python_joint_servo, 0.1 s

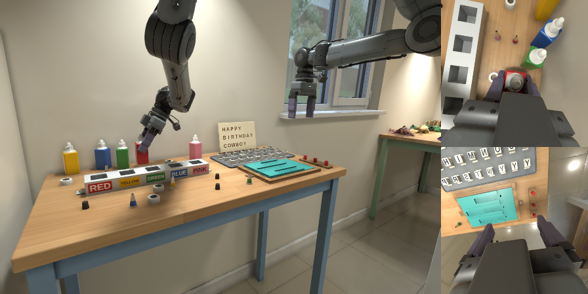R joints -38 -1 2 131 -2 -94 0, 219 -250 205, 0 0 -100, 0 -100 0, 94. L joints 17 11 -40 60 51 -81 74, 464 308 83, 2 52 -85, 100 -3 1, 43. Torso joints 717. Base. Camera -357 476 269, 83 -51 -22, -52 -85 2
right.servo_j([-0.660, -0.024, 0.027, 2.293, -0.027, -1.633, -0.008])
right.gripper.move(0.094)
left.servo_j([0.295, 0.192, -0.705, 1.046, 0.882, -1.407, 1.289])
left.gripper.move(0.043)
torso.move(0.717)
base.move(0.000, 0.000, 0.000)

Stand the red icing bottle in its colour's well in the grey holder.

right.servo_j([-0.660, -0.023, 0.026, 2.293, -0.027, -1.632, -0.007])
left.servo_j([0.214, 0.326, -0.729, 1.250, 0.969, -1.499, 1.223])
left.gripper.move(0.035)
